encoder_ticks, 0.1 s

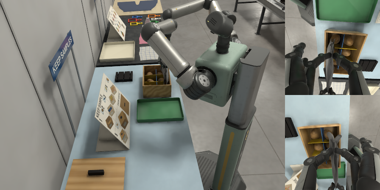R joints 135 31 -130 100 -70 35 -63, 543 -216 229, 1 1 -100, -81 -59 -1, 0, tips 0 -6 142, 23 78 145, 0 11 144, -23 89 140. L joints 128 1 -105 99 -69 35 45, 441 -71 228, 1 -1 -100, 82 58 0, 0, tips 0 9 143, 23 -77 145, 0 -9 144, -23 -77 145. Torso joints 685. Base. Camera -295 1126 1052, 50 -62 -60, -81 -59 -5
3586,2396,572,3187,1256,2442,1326,0,0,-6,142,23,78,145,0,11,144,-23,89,140,3506,2062,848,3171,1268,2445,2555,0,0,9,143,23,-77,145,0,-9,144,-23,-77,145,685,0,0,2048

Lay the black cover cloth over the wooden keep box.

3543,2371,572,3160,1273,2420,1341,0,0,18,127,23,78,145,0,-26,119,-23,88,140,3475,2072,821,3171,1282,2417,2534,0,0,-18,127,23,-77,145,0,29,118,-23,-77,145,685,0,0,2048
